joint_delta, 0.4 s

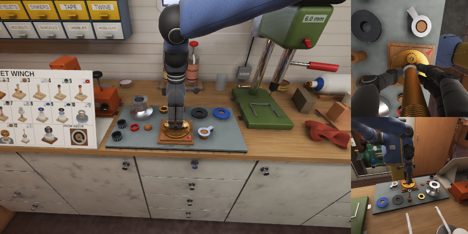R joints 125 12 -113 113 -63 27 4, 622 78 79, -2 -1 -100, -99 -10 2, 29, tips 0 -26 176, 15 26 178, -15 26 178. Torso joints 549. Camera 140 11 498, 77 11 -63, 14 -99 0

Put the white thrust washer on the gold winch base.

R497500499501502495501485t500510497i500491497m500491497
